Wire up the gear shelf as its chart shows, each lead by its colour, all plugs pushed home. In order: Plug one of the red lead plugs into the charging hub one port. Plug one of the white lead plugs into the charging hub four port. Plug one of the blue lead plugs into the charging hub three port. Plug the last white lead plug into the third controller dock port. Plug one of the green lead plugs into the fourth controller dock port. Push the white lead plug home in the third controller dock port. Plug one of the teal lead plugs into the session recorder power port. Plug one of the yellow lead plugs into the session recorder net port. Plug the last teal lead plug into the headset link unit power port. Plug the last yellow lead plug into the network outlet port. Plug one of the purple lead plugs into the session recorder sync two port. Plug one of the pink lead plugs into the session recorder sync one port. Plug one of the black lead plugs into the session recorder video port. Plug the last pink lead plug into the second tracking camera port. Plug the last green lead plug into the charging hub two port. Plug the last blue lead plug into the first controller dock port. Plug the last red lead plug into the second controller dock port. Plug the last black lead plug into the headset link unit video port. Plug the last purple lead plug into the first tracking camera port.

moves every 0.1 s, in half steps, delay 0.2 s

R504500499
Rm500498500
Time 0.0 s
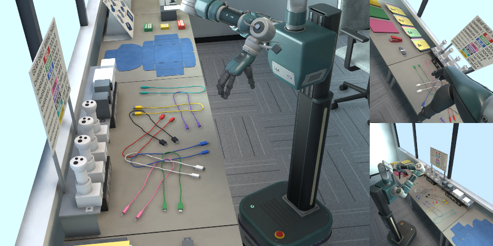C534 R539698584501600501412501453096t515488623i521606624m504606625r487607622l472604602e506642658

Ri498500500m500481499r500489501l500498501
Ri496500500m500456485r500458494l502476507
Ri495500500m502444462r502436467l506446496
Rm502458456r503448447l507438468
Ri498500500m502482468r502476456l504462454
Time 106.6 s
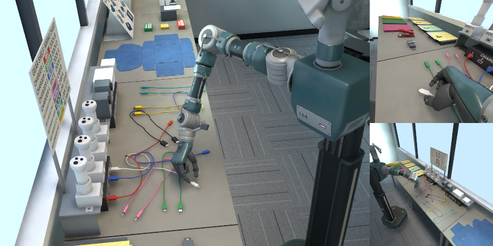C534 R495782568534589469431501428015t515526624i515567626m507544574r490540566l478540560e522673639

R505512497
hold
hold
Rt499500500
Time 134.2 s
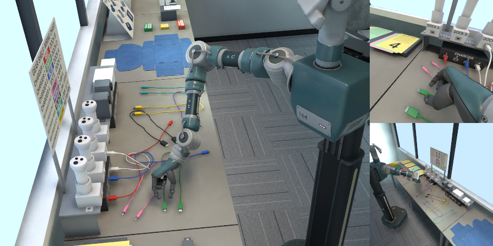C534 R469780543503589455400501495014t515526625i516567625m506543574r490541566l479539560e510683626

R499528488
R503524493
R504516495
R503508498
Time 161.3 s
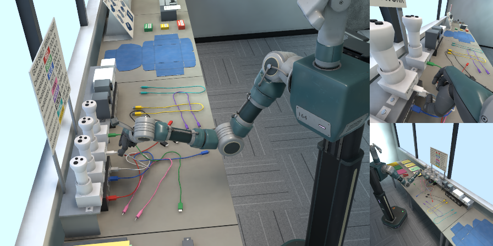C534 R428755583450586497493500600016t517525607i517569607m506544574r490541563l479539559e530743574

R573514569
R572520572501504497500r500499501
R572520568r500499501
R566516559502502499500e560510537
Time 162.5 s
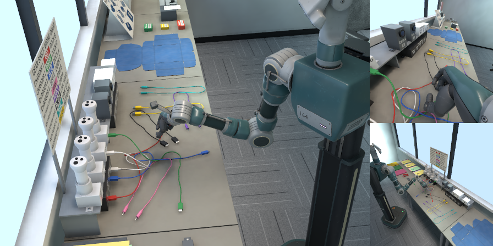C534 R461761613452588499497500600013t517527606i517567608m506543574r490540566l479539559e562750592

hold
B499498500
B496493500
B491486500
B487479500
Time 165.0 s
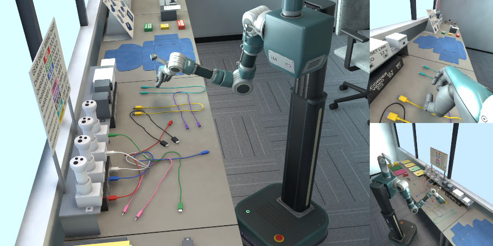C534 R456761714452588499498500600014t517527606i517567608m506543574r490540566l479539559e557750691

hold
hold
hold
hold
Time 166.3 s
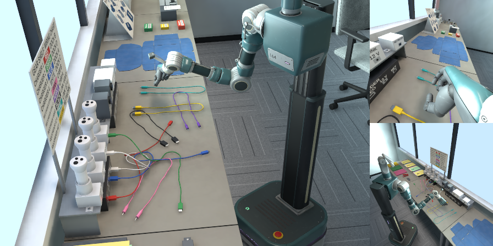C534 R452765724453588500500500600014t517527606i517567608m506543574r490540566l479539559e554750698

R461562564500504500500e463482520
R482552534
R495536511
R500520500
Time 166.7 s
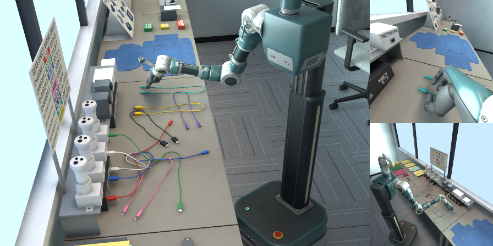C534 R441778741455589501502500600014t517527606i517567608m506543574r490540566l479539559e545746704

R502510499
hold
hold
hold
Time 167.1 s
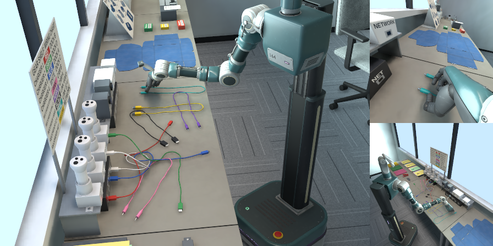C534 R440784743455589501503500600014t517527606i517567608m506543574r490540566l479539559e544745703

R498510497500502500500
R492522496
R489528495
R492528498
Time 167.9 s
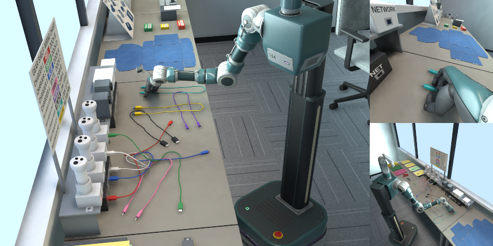C534 R437791742455589501504500600014t517527606i517567608m506543574r490540566l479539559e541745701

R502502503t500502501i500498501
R502502506t500504501i500496501
R503502505i500495500
Rt500504500i501495500
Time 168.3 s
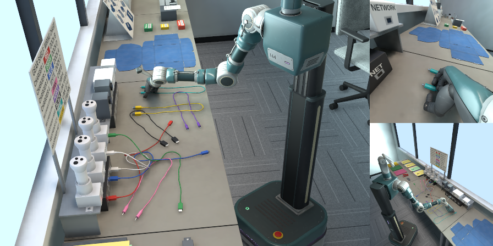C534 R437791742455589502504500600013t517527606i517566607m506543574r490540566l479539559e540745701

Ri501495500
R503502501i500495500
Rt499502500i500495500
R503500501t499503500i500495500
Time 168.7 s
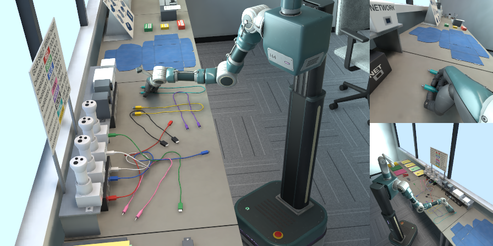C534 R437791743455589501504500600006t518531606i518561608m506543574r490540566l479539559e540745702

R503490498t499501500i500499500
R503476498t500506497i501495497m500500499r500500499l500500499
R503448501t502512493i503489492m500500497r500500497l500500497
R504430499t502510495i502490494l501500497e499494517
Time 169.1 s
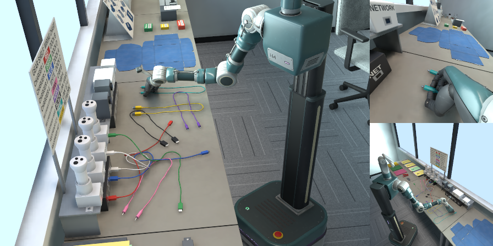C534 R437791743455589501504500600003t517533607i518557608m506543574r490540566l479539559e541745702

R503444501t501508497i500492497m500500497r500500497
R502472499m500500497r500500497l501501498
Rm500500497l501501498
Rm500500497r500500497l500500498
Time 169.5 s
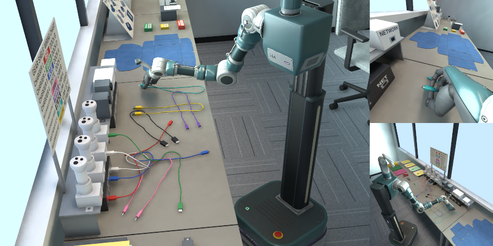C534 R437780743455589502504500600001t517534606i520556607m506543571r490540563l479539556e541744704

Rt502508496i501492496m500500497r500500497l500500498
Rm500500497l500500498
R501496497
R494486484m500500497r499501498l500501498
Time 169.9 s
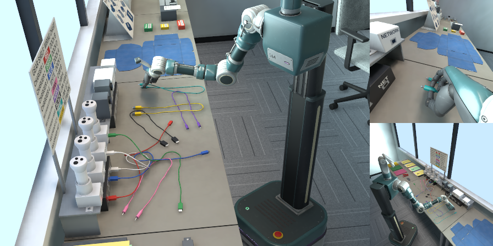C534 R437779743455589501504500600001t518534607i520556608m506544567r491540560l479540554e541744704

R485482467502500499500
R473504448501498497500
R464532435m500501499r500501499l500501499
R462542436501498497500
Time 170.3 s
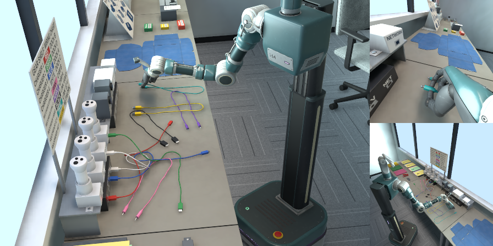C534 R435777740455589502504500600001t518534607i520556608m506544564r490541557l479541552e539744702

R462534446
R461520466500498500500m500501500r500502499
R462510482
R474504493t502509495i500492495
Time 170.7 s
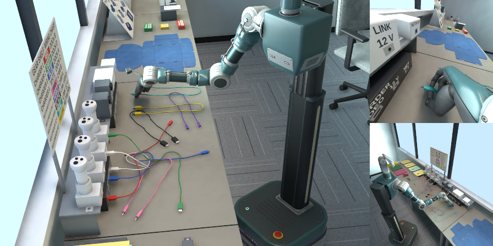C534 R427785727457590502502499600001t518534607i520556608m506544563r490541556l478542551e531743694

R487500499t502508496
Ri501493496
hold
R502498499
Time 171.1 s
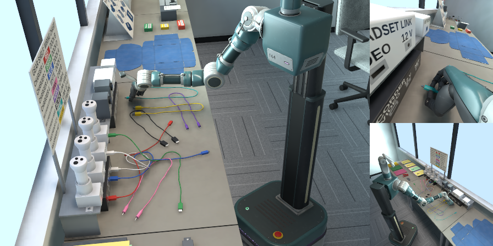C534 R420786725457590501502500600002t519534606i519556608m506545563r490543556l478542551e525740692

hold
hold
R480498499500496500500
R460498498500492500500
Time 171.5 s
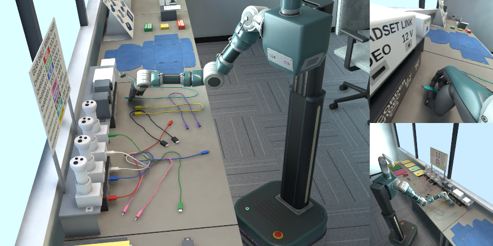C534 R420786725457590501501500600002t519534606i520556608m506545563r490543556l478542551e525740692

R462498497500492500500t501509495i500492495
R479498497t501508496i500493496
R492496498
hold
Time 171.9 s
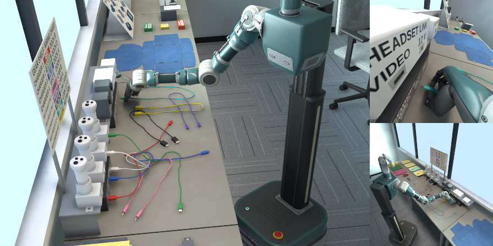C534 R414787724457590499497500600002t519534606i519556608m506545563r490543556l478542551e519736692

hold
hold
R500496500500498500500
R497496499500496500500
R494496499
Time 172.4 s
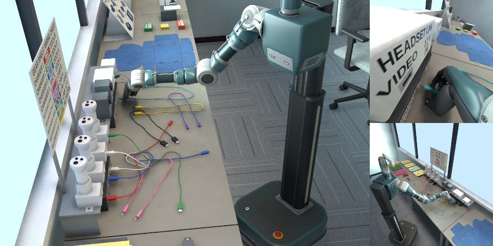C534 R412787724457590499497500600002t519534606i519556608m506545563r490543556l478542551e517735691

R493498497
R494496499500504500500
R496494498500506500500t502510495i502491495
R498492497500508500500t502512494i502489494
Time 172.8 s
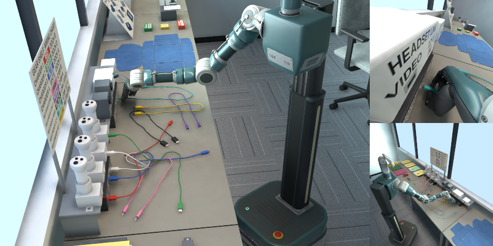C534 R411786724458591498496500600002t518534606i519556608m506545563r490543556l478542551e516734691

R499492498499508503500t503513493i503488493
Rt503515491i503486491
R500496500500502500500t503517490i503485490
Ri504484490
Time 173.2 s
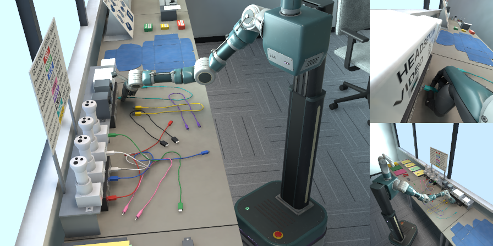C534 R411786724457590500501500600001t518534606i519556608m506545563r490543556l478542551e515733690

Ri504484489
hold
R496496498
R492496498499500503500
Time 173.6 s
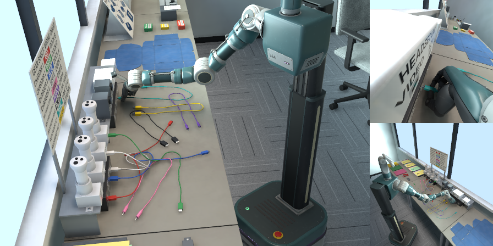C534 R411786724458591501501500600001t517534606i519556608m506545563r490543556l478542551e514733690

R487494499
R486494497
hold
hold
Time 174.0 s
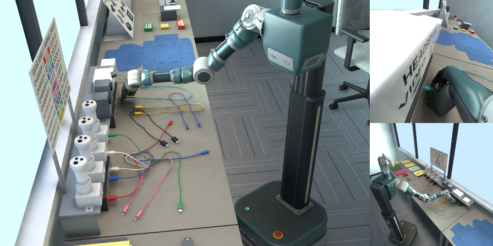C534 R410786724457590501501500600001t516535606i519556608m506545563r490543556l478542551e513732690

hold
R497496499t503509496i502491495
R503498501500500500500t501500500i500499500
R503498501t500499500i500501500
R504498499500500500500t500498500i500501500
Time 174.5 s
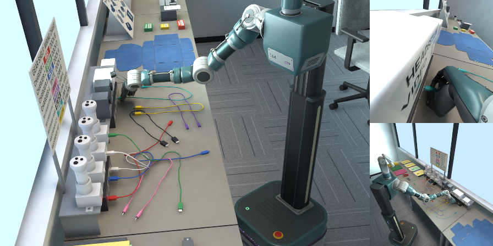C534 R410786724457590501501500600001t516535606i519556608m506545563r490543556l478542551e513732690

R513498498501496504500t500497500i500502500
R528500498501490509500t500497500i500502499
R532500501499488510500
R526500502499490510500t500500499
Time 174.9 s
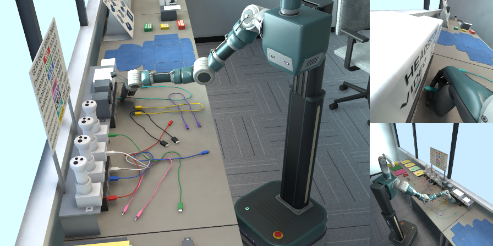C534 R410786724456590500500500600004t516533606i518558608m506545563r490543556l478542551e515734690

Rt501501500i500502500m500499505r500499502l500499501
Ri499502500m500498507r500498506l501498505
Rm500498507r500499505l500498504
Rm500500506r500499503l501498506
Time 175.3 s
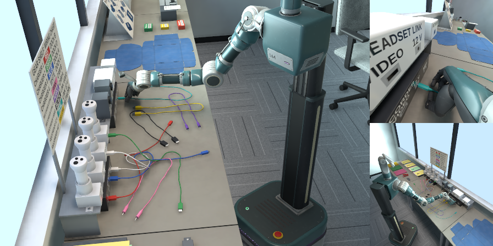C534 R415786724451587497494500600007t516531605i518560607m506545564r490543556l478542551e524739693

Rt501502500i500498500m500500505r500499506l500499505
R503496501t501505500i501495500
R503496501
Ri500495500
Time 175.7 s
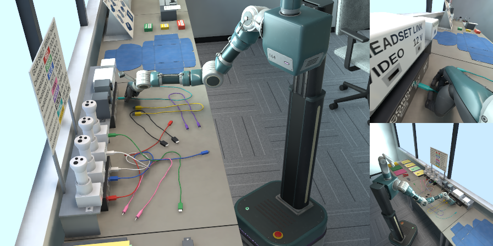C534 R414786724451587497494500600006t517532606i518562608m506543572r490541562l479539557e524739693

R502496499i500495500
Rt500501500i500495500
R502496499t500502500i501495500
R494494499t500503500i500498500
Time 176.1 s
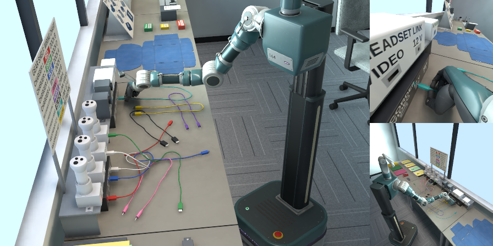C534 R414786724451587497494500600000t517536606i519556608m506543574r490540566l478539559e524739693

R486494497499498503500t501501499i501497498
R479494494t501503498i501496497m500500498r500500498l501500499
R474492491t501503498i501494497r500500497l501501498
R469492489499498503500t501504498m500500497
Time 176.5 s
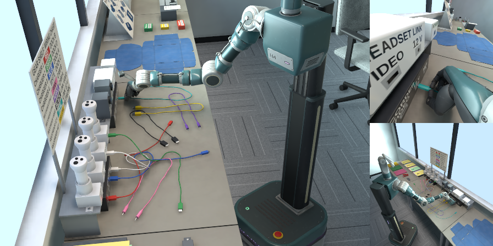C534 R414786725451587497494500600000t517538606i519555608m506543574r490540566l478539559e523739693

R469494489499498503500t501505498i501493497m500500497r500500497l500500498
R470492491r500501498l500500498
hold
Rt501507497i501492497m500501498r500501498l500501498
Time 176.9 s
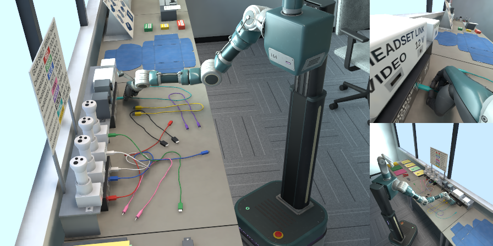C534 R413786725450587497494500600000t517537605i519554607m506543571r490540563l479540557e521737693

hold
R473492492t501506498i501493498m500500499
R488494496t500502499i500497499m500499501r500500501l500500501e497496509
R500496500500500500500t500499500i500501500e508502512
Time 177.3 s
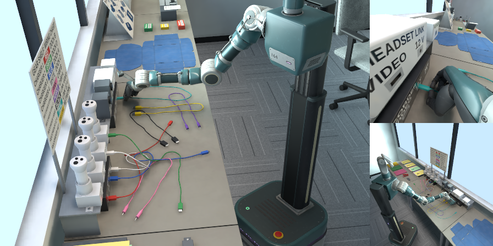C534 R413786725450587497494500600000t517537605i519554607m506544569r490541561l479540555e521737692

R503498501t500498500l500499501
R506494498t500497500i500502500
R516480494t500497501i499503501
R529464490t500494501i499508501m500500501r500500501
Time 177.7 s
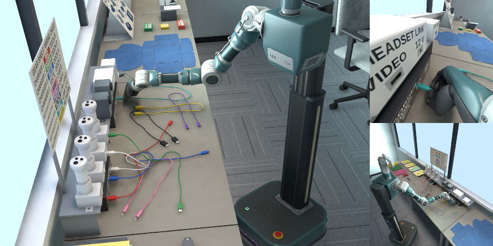C534 R413786724450587497493500600000t517536605i519555606m506543569r490541562l478540556e522738694

R553452460501500497500t500490502i498513501m500500502r500500502l500500502
R568448426501498494500t500492501i499510500m500500502
R571464397501496490500t500496500m500500503r500500502l501499502e545530467
R566488386501496487500r500500502l501500502e538524460
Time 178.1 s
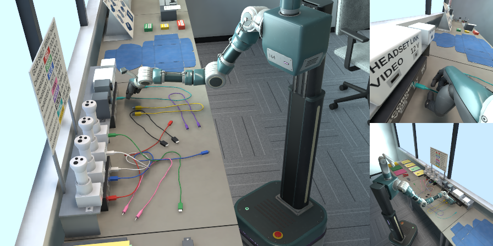C534 R419779721451587497493500600008t517530606i518563607m507543570r490541562l478539556e529742694

R555516398501496490500m500501502e533520459
R543534421500498493500r500499501l500500501e530514466
R528538455r500499501
R512532482
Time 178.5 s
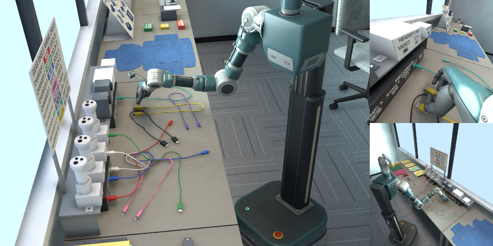C534 R433776699457590496491500600015t517526606i517568607m506543573r490541565l479539559e538748686

R504522495500498500500
R502510499
hold
hold
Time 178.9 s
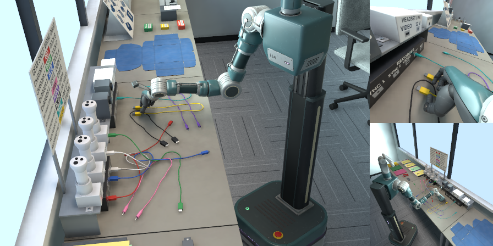C534 R436783693458591496490500600015t517526606i517568607m506544574r491540566l479539559e541749683

hold
R498510497500502500500
R491522494500504500500
R488528493
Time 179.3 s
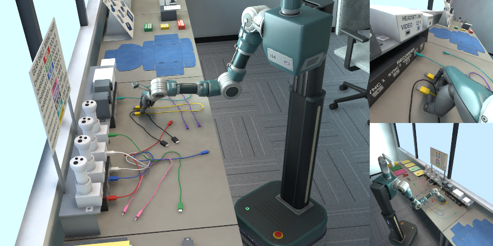C534 R436784693458591496490500600015t517526606i517568607m506544574r491540566l479539559e541749683

R491526497
R496518498
R501506497
R503498493
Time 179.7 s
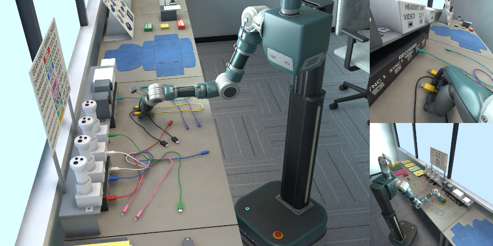C534 R434790693459591497492500600015t517526606i517568607m506544574r491540566l479539559e539749681

R503498491
R503500493
R502504496
R502506499
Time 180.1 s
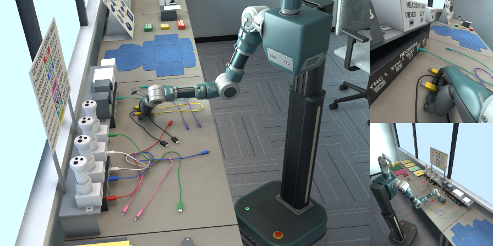C534 R434790691458591497492500600015t517526606i517568607m506544574r491540566l479539559e539749680

R503506501
hold
R503502501
hold
Rt500499500
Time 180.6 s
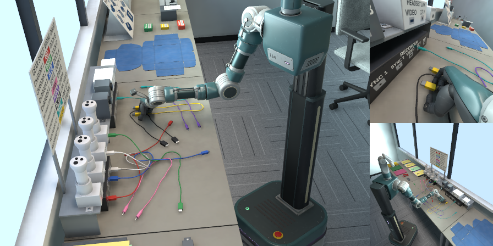C534 R434791691458591496491500600015t517526606i517568607m506544574r491540566l479539559e539749680

Rt500502501i500498501
R502498506t500505501i500496501
R501496512t500504501i500496501
R501498509t500504500i500496500
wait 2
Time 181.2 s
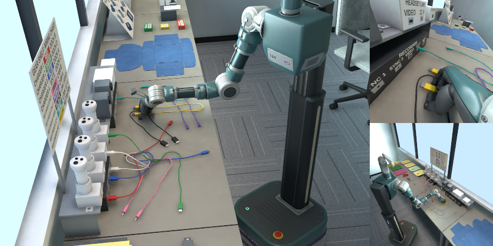C534 R433791693458591496492500600010t518529607i517565608m507544574r491540566l479539559e539748681

R502500499t500501498i501496498
Rt501510495i503487494m500500498r499500498l500500498
Rt502518490i504481488m500500497r500500497l501500497
R503498501t501513494i502487493m500500497
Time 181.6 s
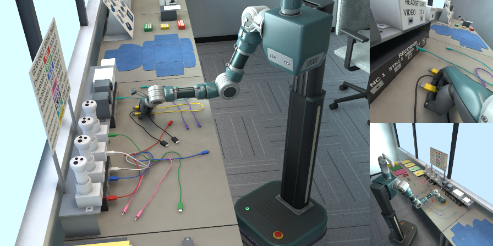C534 R433792693459591497492500600006t518531606i518561607m507544574r491540566l479539559e539748681

Rt501510496i501489495m500500497r500500497l501501497
Rt500508497i501491496m500500497r500500497
Rt501513494i503487493m500500497l500500498
R502502499t501515492i503485491m500500497r500500497l500500498
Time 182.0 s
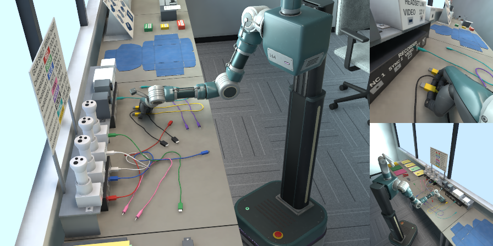C534 R433791693458591497492500600004t518533606i518560607m507544570r490540562l479540556e539748681

Rt501516491i502484490m500500497l500500498
Rt502519490i501481488m500500497r500501497l500501498
Rt502521488i502479486m500500497l500501498
R504500499t504523486i504477484
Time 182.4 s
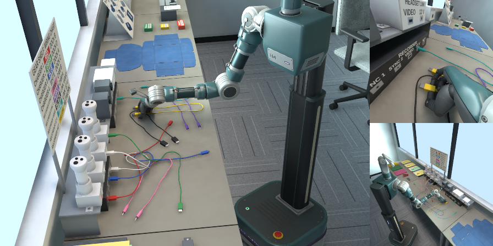C534 R433792693458591497492500600004t518533606i520560608m507544566r491540559l479540553e539748681

R504492499t504525484i505475482m500501498r499501499l500501499
R504478499t504524484i505476482l500501499
R503452501t503523485i505477483r499501499
R503432501t503522486i505479484r500501499e491498508
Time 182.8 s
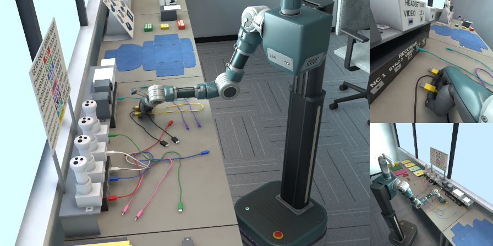C534 R433790693458591497491500600004t518533607i518559609m507545563r490541557l478541551e539748681

R502442499t503520488i504480486r500502499
R502470499t502519488
R502490499i504481487
Rt502518489i504482488
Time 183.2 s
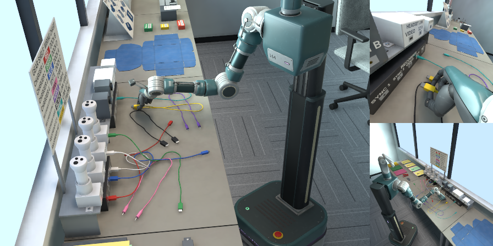C534 R434779693458591497492500600004t518533607i518559609m507545563r490543556l478542551e538748682

hold
hold
R502470518t501517490
R503448541i504483489
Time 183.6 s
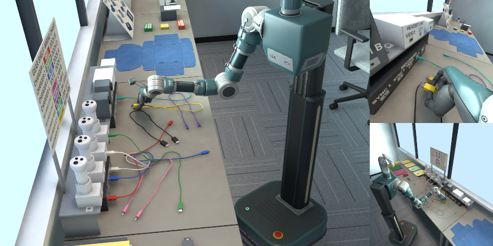C534 R434779693458591497492500600004t519533607i518559609m507545563r490543556l478542551e538748682

R506462573500498500500
R505494598
R505516608500496500500e512492564
R502526607e511488563
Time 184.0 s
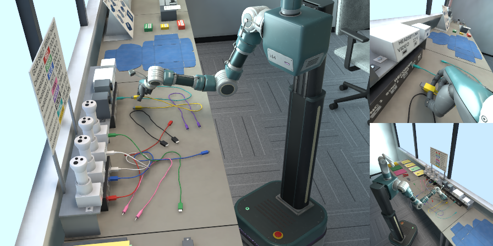C534 R434772704459591496491500600004t518533607i518559609m507545563r490543556l478542551e537748686

R495534604501498502500e502484554
R486538598501498502500
R473538583501496502500
R463532563
